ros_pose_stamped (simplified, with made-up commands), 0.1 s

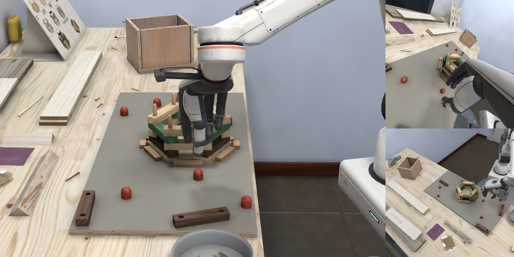R 583 17 134, 1 -2 -100, 0 -100 2, 40, tips 21 36 176, 30 97 178, 6 97 178, -18 98 172, -39 101 155. Base. Camera 829 1246 736, -18 -89 -42, -98 20 -1
pose: {position: {x: 0.5832, y: 0.0168, z: 0.1344}, orientation: {x: 1.000, y: 0.002, z: 0.004, w: 0.008}}
gripper: {position: 0.0396}
thumb: {thumb_x: 0.0207, thumb_y: 0.0362, thumb_z: 0.1763}
index: {index_x: 0.0297, index_y: 0.0971, index_z: 0.1778}
middle: {middle_x: 0.0058, middle_y: 0.0972, middle_z: 0.1778}
ring: {ring_x: -0.0180, ring_y: 0.0978, ring_z: 0.1725}
little: {little_x: -0.0389, little_y: 0.1006, little_z: 0.1554}
base: {forward: 0.0000, left: 0.0000, turn_left: 0.000}

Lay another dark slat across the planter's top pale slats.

pose: {position: {x: 0.5881, y: 0.0655, z: 0.1165}, orientation: {x: 0.999, y: 0.032, z: 0.004, w: 0.004}}
gripper: {position: 0.0398}
thumb: {thumb_x: 0.0209, thumb_y: 0.0360, thumb_z: 0.1763}
little: {little_x: -0.0389, little_y: 0.1014, little_z: 0.1553}
base: {forward: 0.0000, left: -0.0001, turn_left: 0.000}
